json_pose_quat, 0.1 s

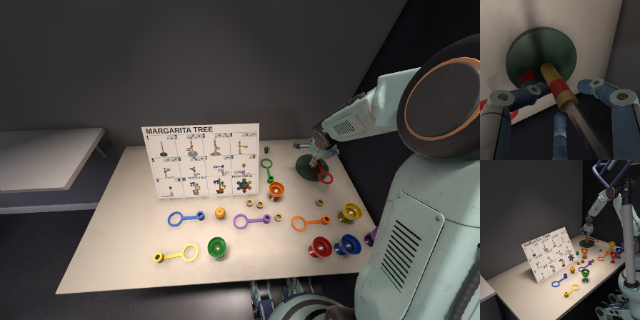R 496 -157 113, 34 -32 -88, 64 -61 47, 48, tips 0 -27 147, 30 17 147, -30 17 147. Base. Camera 56 205 666, 62 -4 -79, -6 -100 0
{"arm": {"position": [0.496, -0.157, 0.113], "rotation": [0.220, 0.891, 0.386, 0.097], "gripper": 0.048, "thumb": [0.000, -0.027, 0.147], "index": [0.030, 0.017, 0.147], "middle": [-0.030, 0.017, 0.147]}, "base": [0.000, 0.000, 0.000]}

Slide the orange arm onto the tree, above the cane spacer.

{"arm": {"position": [0.492, -0.154, 0.114], "gripper": 0.047, "middle": [-0.029, 0.017, 0.147]}}
